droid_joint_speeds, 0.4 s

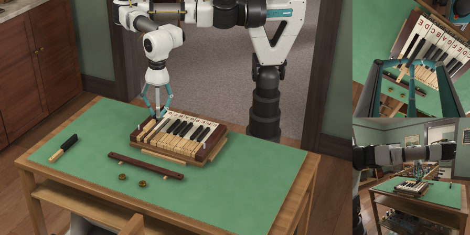R joints 78 98 -71 132 93 -94 -25, 361 -485 118, -2 -4 -100, 50 86 -4, 7, tips 0 -15 198, 5 6 197, -5 6 196. Torso joints 341. Base. Camera 1845 -456 1072, -84 2 -54, 4 100 -3

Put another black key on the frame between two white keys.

[-0.05, -0.01, -0.03, 0.02, -0.05, 0.04, 0.03, 1.00, 0.000, 0.000, 0.000, 0.000, 0.000, 0.000, 0.000, 0.000, 0.000, 0.000, 0.000, 0.000, 0.000]
